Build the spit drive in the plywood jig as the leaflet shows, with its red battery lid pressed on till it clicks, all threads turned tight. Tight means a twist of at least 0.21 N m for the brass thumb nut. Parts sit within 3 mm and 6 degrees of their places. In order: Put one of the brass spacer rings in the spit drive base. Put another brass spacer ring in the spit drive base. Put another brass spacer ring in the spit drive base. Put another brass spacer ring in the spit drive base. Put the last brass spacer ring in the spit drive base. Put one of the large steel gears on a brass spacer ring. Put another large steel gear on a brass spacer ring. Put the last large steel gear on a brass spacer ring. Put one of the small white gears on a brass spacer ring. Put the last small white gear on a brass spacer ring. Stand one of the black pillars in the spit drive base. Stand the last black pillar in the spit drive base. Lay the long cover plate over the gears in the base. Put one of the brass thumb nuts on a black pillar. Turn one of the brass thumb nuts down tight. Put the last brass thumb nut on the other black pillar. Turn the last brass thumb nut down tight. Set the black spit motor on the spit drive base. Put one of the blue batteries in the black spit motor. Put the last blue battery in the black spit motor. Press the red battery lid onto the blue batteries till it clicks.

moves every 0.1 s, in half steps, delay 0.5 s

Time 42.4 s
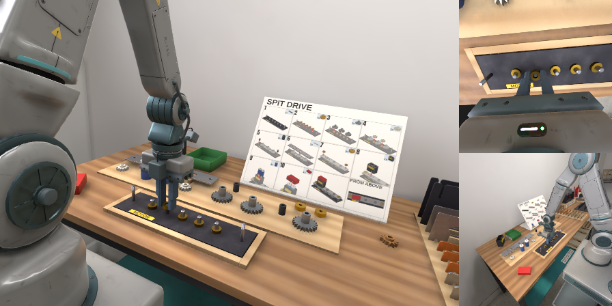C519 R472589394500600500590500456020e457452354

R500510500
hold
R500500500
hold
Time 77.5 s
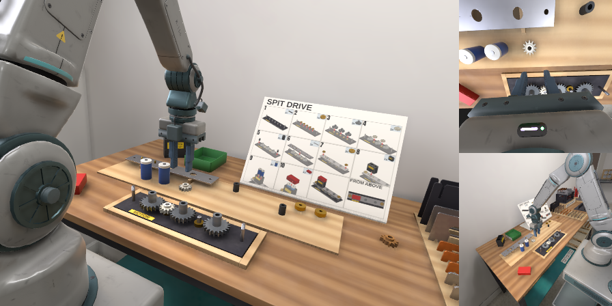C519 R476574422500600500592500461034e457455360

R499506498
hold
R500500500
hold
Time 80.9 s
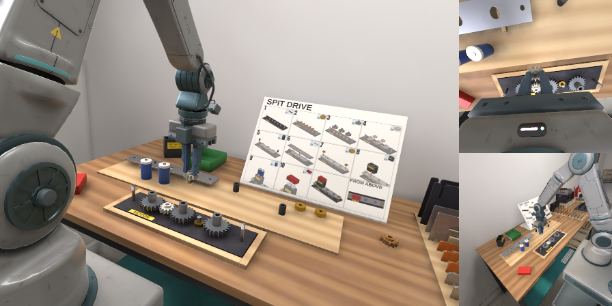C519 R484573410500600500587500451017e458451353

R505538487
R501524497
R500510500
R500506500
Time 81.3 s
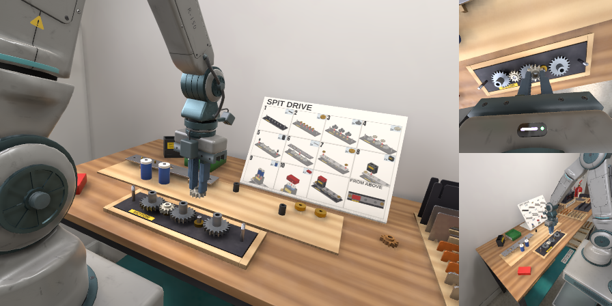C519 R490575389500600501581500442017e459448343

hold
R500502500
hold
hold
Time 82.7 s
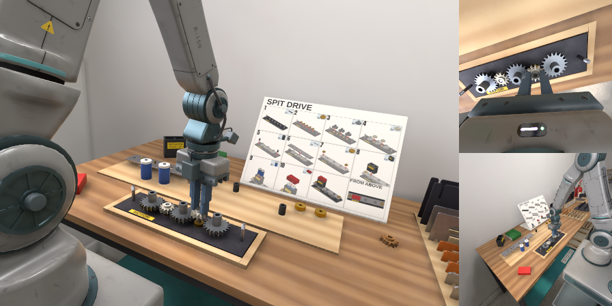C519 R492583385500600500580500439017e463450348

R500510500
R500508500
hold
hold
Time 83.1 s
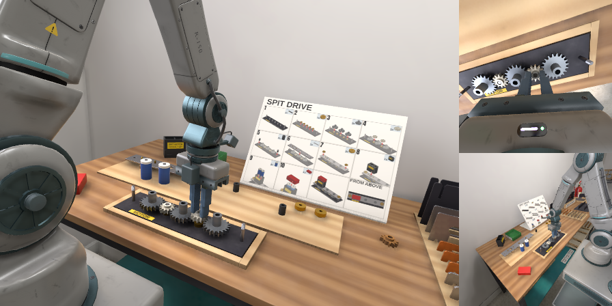C519 R492585385500600500580500439017e464451349

hold
R500500500500500500510
R500500500500500500509
hold
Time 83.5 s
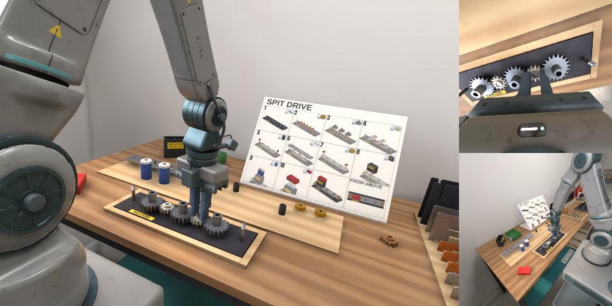C519 R492587385500600500580500439017e465452351

hold
hold
hold
R500482500
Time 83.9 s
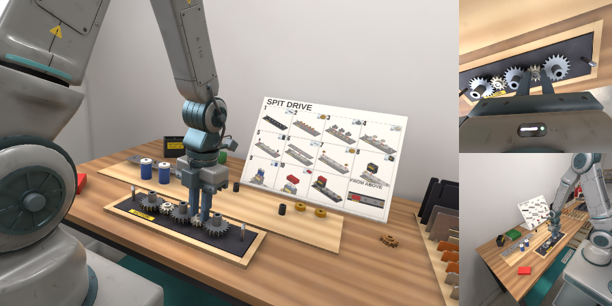C519 R492588385500600500580500439027e465452351

R504462500
R519434507500498500500
R539420517500496500503
R570430531500492500500
R594456539500490500500
R608482546500488500500
R612494549500488500503
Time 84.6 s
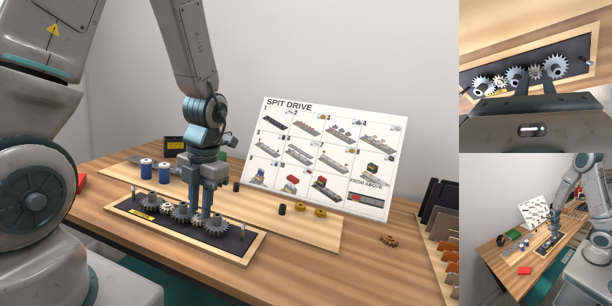C519 R492584385500600500580500439026e463450348

R614500548499488498500
R614502548499488498500
R611512547499488498500
R603526544502488499500
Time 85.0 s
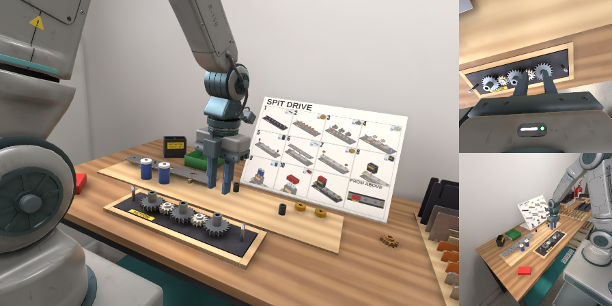C519 R504571390500600500582500443029e464449344

R575550533502492499500
R547566520502496499500
R520558508
R506538504
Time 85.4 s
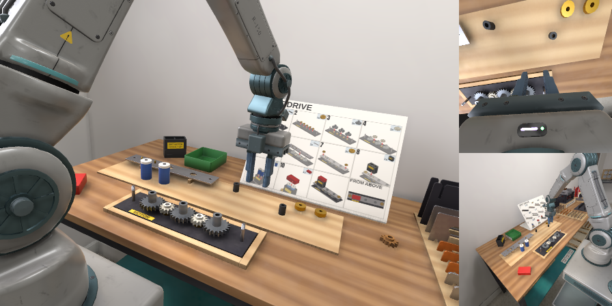C519 R527570399500600500587500450032e476456353

R501518502
R498510501
hold
hold
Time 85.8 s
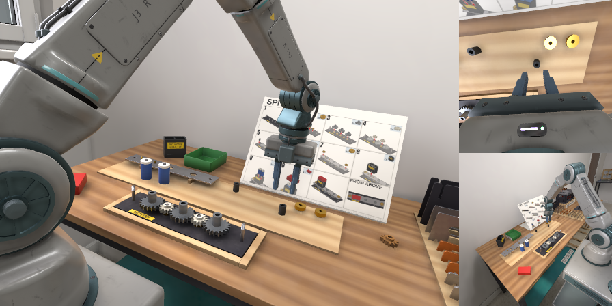C519 R543579406499600500590500456032e488467361

hold
R497506499
R497514499
R497528499
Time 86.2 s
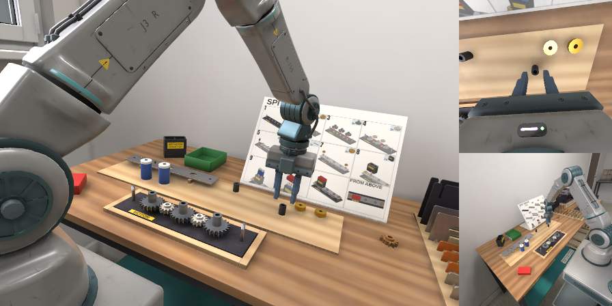C519 R544584407500600500590500456032e491469363

R500534500
R500532500
R500522500
R500510500
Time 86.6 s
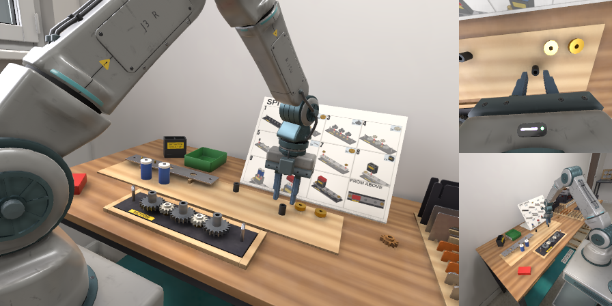C519 R543585407500600500590500456032e491470363

hold
hold
R500500500500498500477
hold
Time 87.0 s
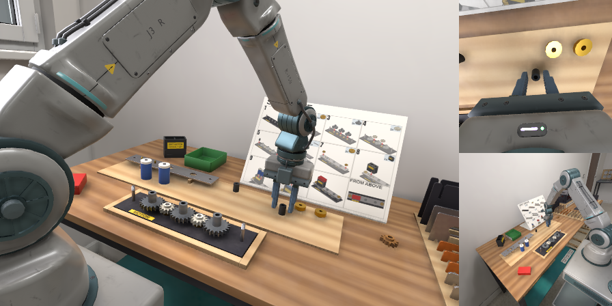C519 R543591407500600500590500456032e493472365

hold
hold
hold
hold
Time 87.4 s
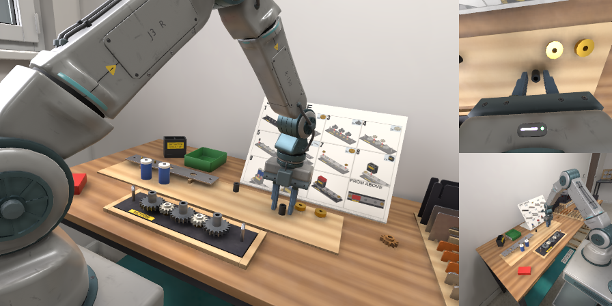C519 R543592407500600500590500456032e493473366

R500484500
R499464498
R493434490
R483416477
R465416459
R448432438
R434460423
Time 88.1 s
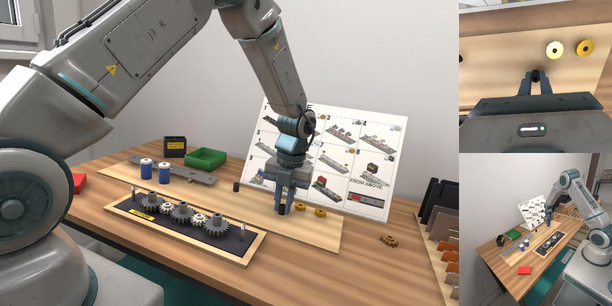C519 R543592407500600500590500456016e493473365

R428480415
R426496409
R429502412
R436512422
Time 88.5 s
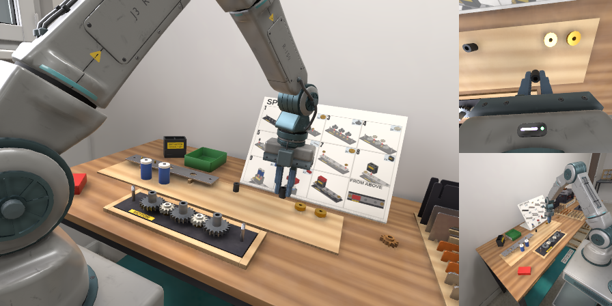C519 R540577403500600501590500456016e486463358

R448524438
R469530462
R488528484
R498520496
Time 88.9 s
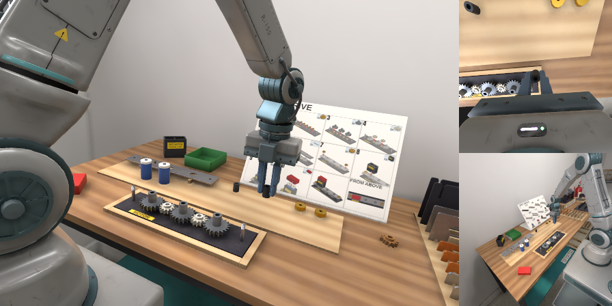C519 R526571386500600501590500456016e475453346

R500512500
hold
R500502500
R501502502
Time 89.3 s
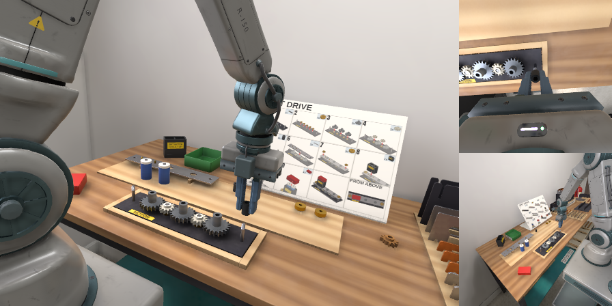C519 R516575374500600500590500456016e470449339

hold
hold
hold
hold
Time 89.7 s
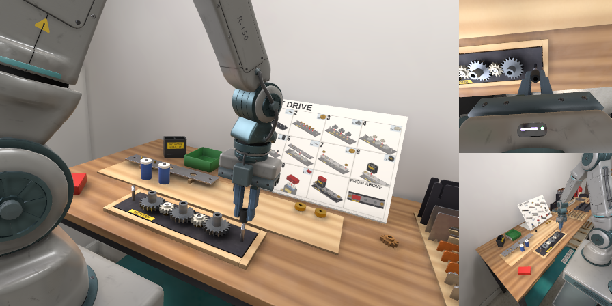C519 R515578373500600500590500456016e471450341

R500502500
R500506500
R500510500
R500510500
R500510500
R500510500
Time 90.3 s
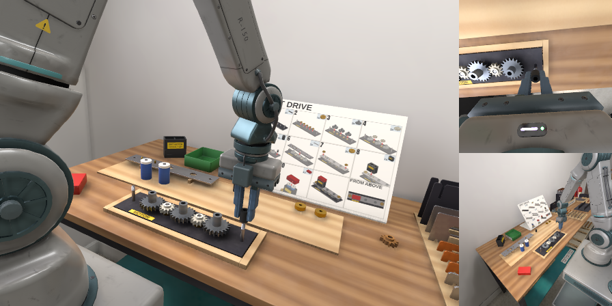C519 R516578373500600500590500456016e472450341

R500512500
R500512500
R500510500
R500510500
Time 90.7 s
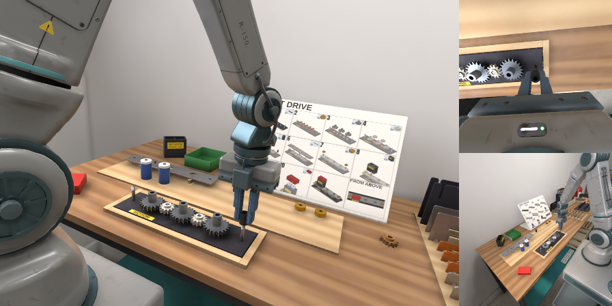C519 R516580373500600500590500456016e473450342

R500510500
R500512500
R500512500
R500512500
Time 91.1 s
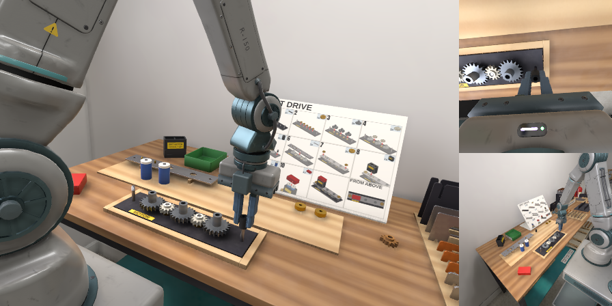C519 R516582373500600500590500456016e474451343

R500510500
R500510500
R500510500
R500512500
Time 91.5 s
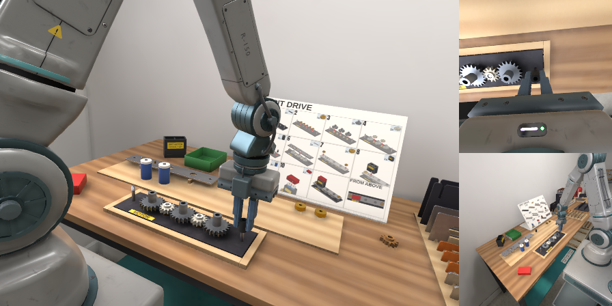C519 R516585373500600500590500456016e476452344

R500512500
R500510500
R500510500
R500510500
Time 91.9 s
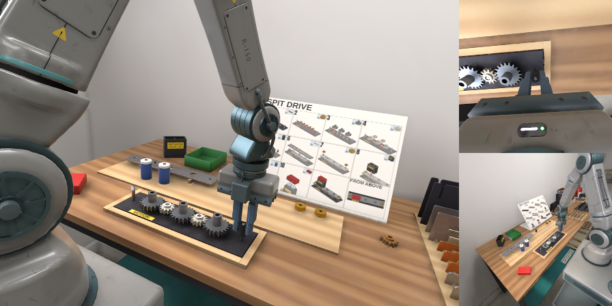C519 R516587373500600500590500456016e477453346

R500508500
R500504500
hold
hold
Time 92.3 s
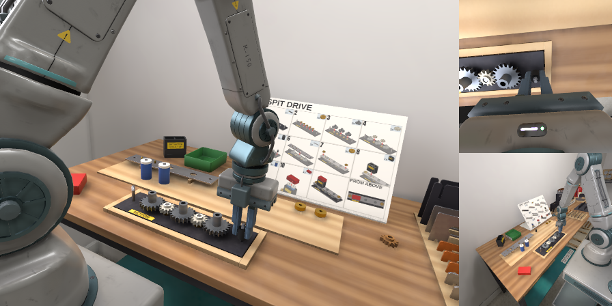C519 R516589373500600500590500456016e479454347

R500500500500500500510
hold
hold
hold
hold
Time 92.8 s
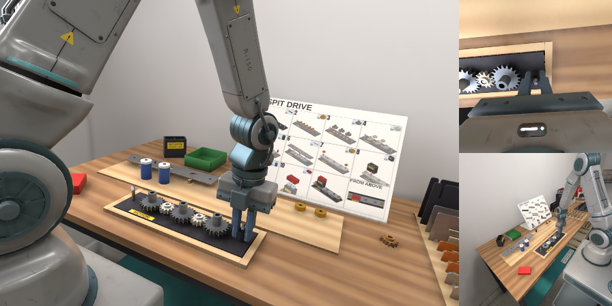C519 R516590373500600500590500456016e480455348

hold
R500484500
R501462502
R501430511
R500410527
R497410555
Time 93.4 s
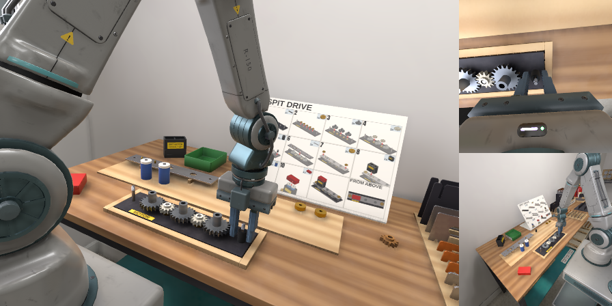C519 R516590373500600500590500456026e480455348

R499426580500500500503
R498454603
R497476614
R497492619
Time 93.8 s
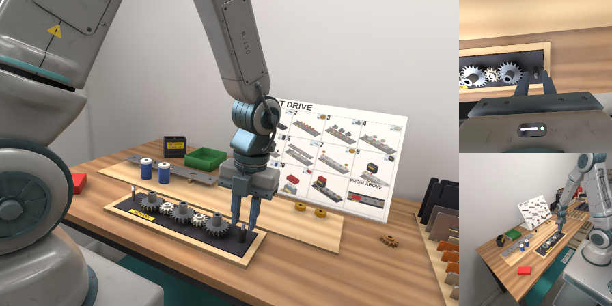C519 R516581375500600500590500456026e475452344

R498498621500500500503
R498502621
R497506619
R496526613
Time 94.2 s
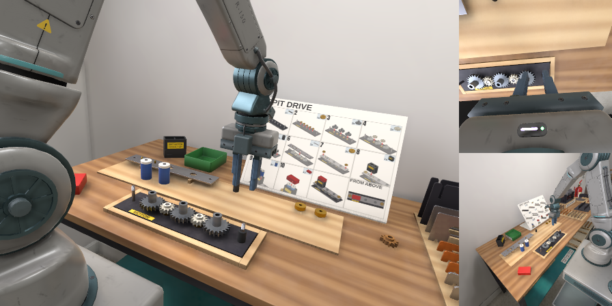C519 R515568391500600500590500456029e468450343

R497548601e512556581
R498568570
R499572540
R502558513
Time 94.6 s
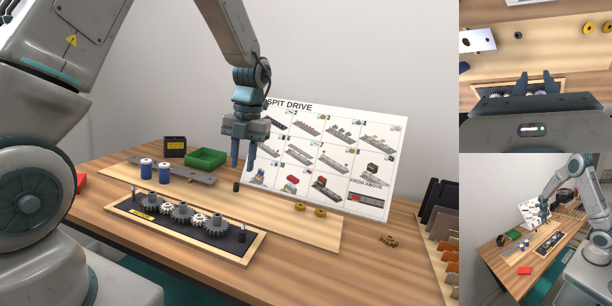C519 R515567415500600500590500456032e471456356

R502536504
R499518498
R499510498
hold
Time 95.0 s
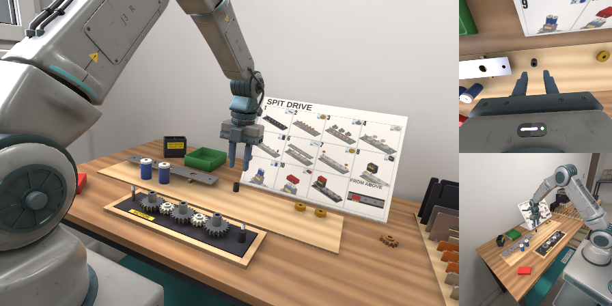C519 R514577433500600499590500456032e474466371

hold
hold
R500506500
R500514500
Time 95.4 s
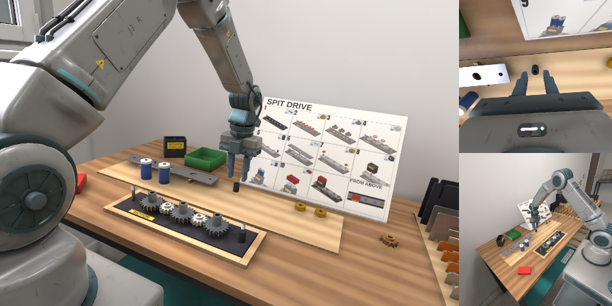C519 R514584434500600500590500456032e476471375

R500526500
R500534500
R500530500
R500522500
R500510500
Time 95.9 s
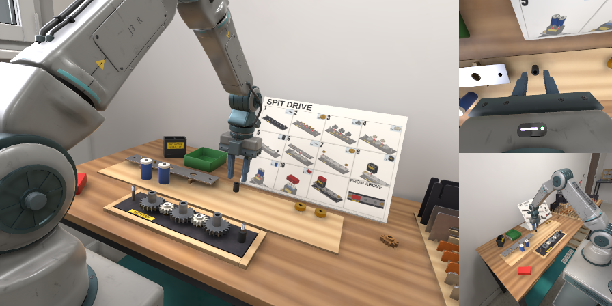C519 R514585434500600500590500456032e476471376

hold
hold
R500500500500500500477
R500500500
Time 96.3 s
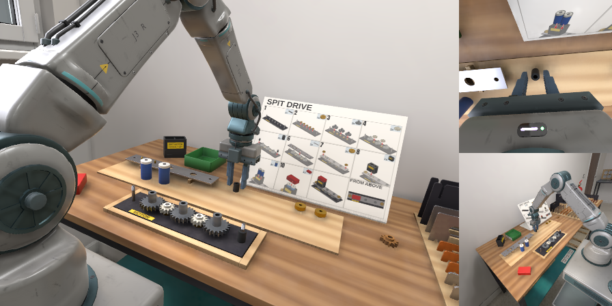C519 R514591434500600500590500456032e477474378

hold
hold
hold
hold
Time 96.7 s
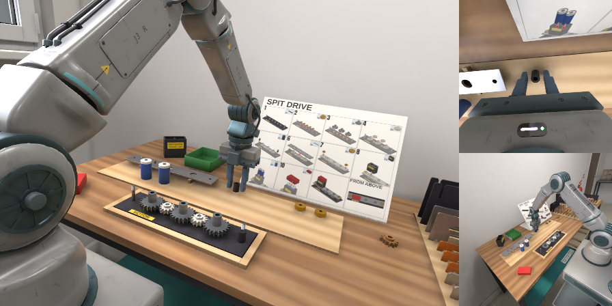C519 R514592434500600500590500456032e478475378

R500482500
R497462499
R486432493
R471414485
R444414476
R422434466
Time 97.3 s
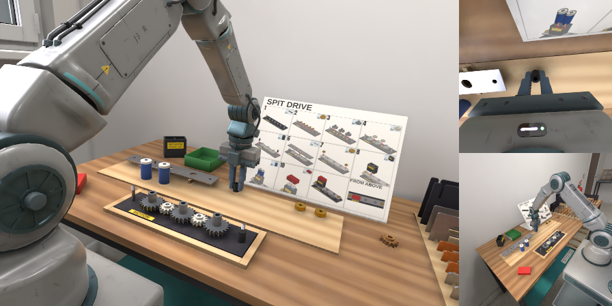C519 R514592434500600500590500456016e478475378

R401464459
R394484455
R389496453
R391500452
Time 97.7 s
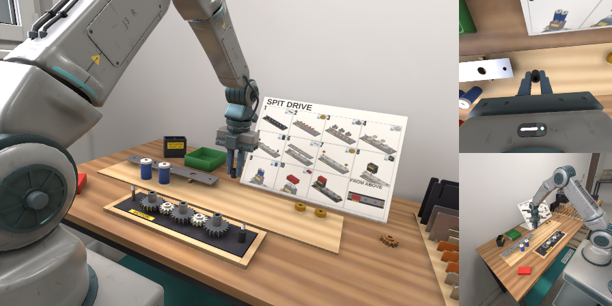C519 R510578432500600501590500456016e474468373

R389500453
R391500452
R389500453
R392502454
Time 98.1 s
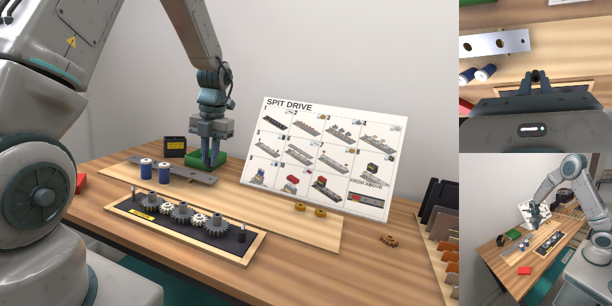C519 R491571424501600500590500456016e463457363

R398508458
R413518462
R444526476501500502500
R475530490
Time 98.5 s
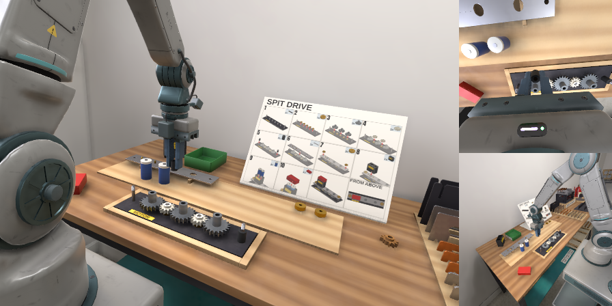C519 R469571415501600500590499456016e453451355

R495524498
R500516500
hold
R500504500
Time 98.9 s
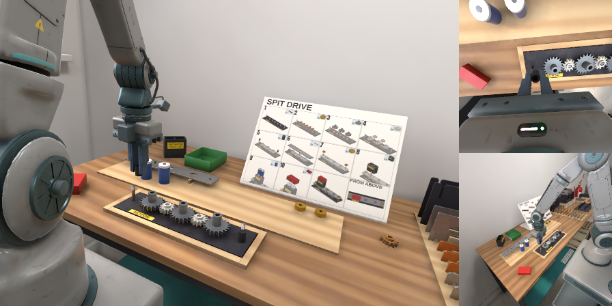C519 R449574407501600500590499456016e446448349

hold
hold
hold
hold
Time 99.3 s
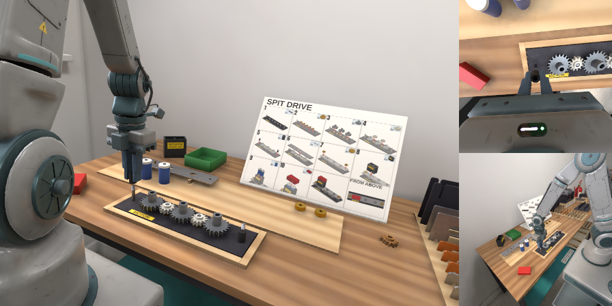C519 R448578406500600500590500456016e445449351

hold
R502502499
R502506499
R502510499
R500510500
R500510500
R500510500
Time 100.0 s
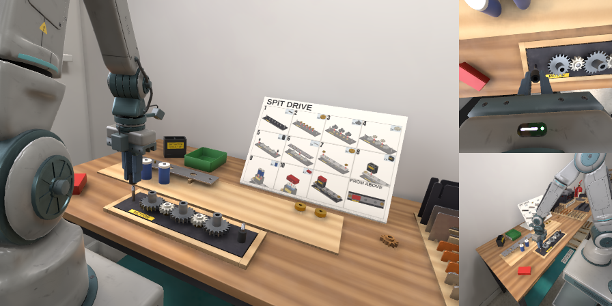C519 R448578406500600500590500456016e445450352

R500512500
R500512500
R499512498
R500510500
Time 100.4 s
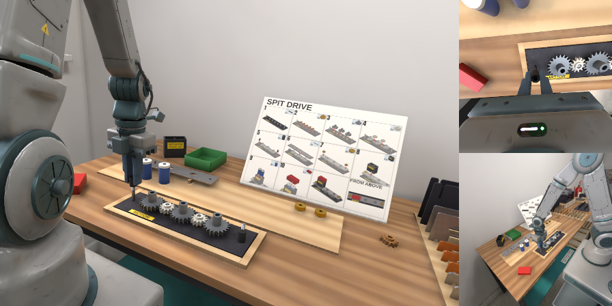C519 R448580406500600500590500456016e445450353

R500510500
R500512500
R500516500
R501500502
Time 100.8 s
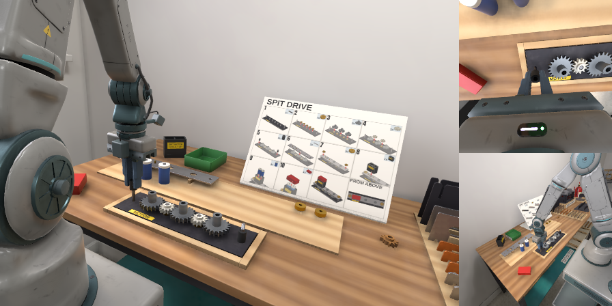C519 R448583406500600500590500456016e445451355

hold
hold
hold
hold
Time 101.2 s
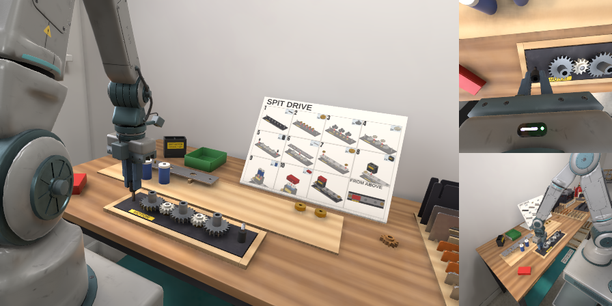C519 R448583406500600501590500456017e445451356

hold
R501502497
R500506500
R500510500
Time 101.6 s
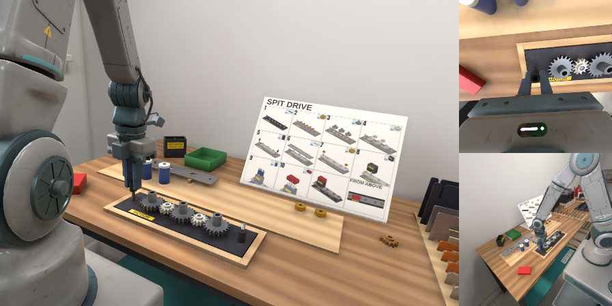C519 R448583406500600500590500456016e445452356

R500512500
R500512500
R500512500
R500512500
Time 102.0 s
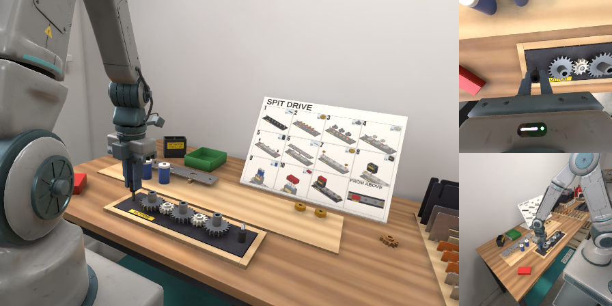C519 R448584406500600500590500456016e445452356

R500512500
R500512500
R500512500
R502512499
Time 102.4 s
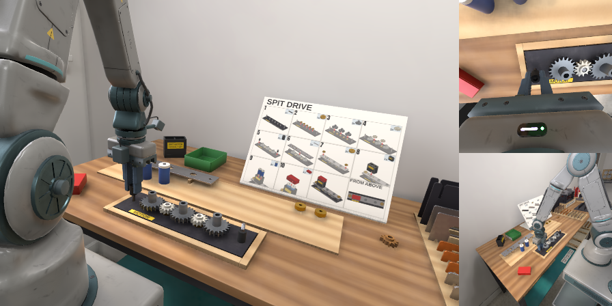C519 R448586406500600500590500456016e445453358

R502512499
R500510500
hold
R500502500
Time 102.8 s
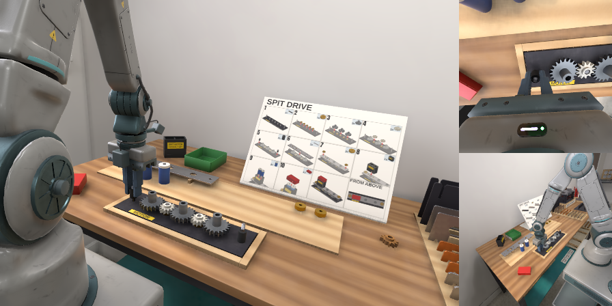C519 R448588406500600500590500456016e446454360

hold
hold
R500500500500500500510
hold
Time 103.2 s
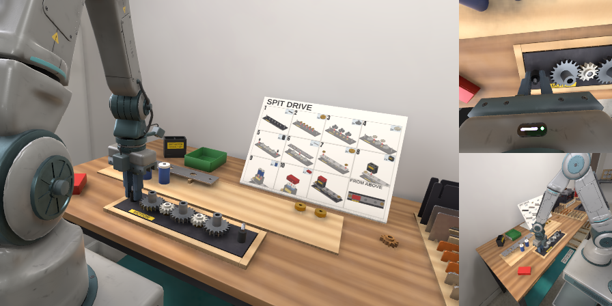C519 R448591406500600500590500456016e446455362

hold
hold
hold
hold
R500484500
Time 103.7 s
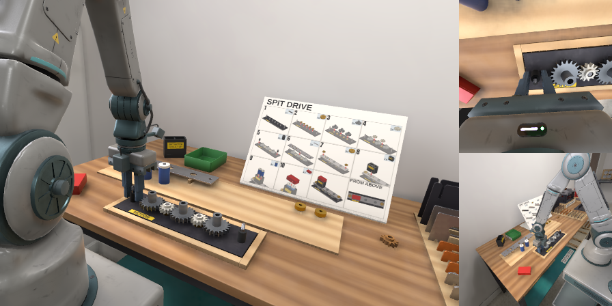C519 R448591406500600500590500456026e446455362

R501464502500502500503
R503434510500510500500
R506416522500520500503
R508422536500530500500
R510444544500536500504
R512466548500540500500
R512478548500542500504
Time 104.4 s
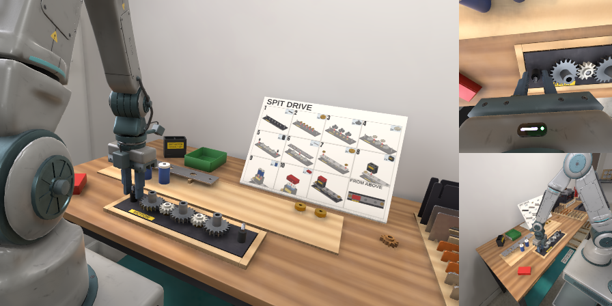C519 R448589406500600500590500456027e446453360

R511486546500542500500
R512490548500540500504
R512496548500540500500
R511498546501540502504
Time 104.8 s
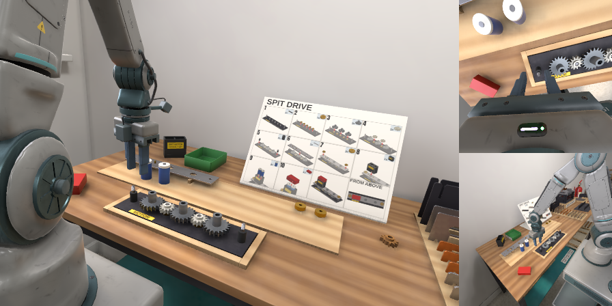C519 R449573412500600501580500440037e445450352

R511500546501540502500
R511500546500540500504
R512500548500540500500
R512500548500540500503
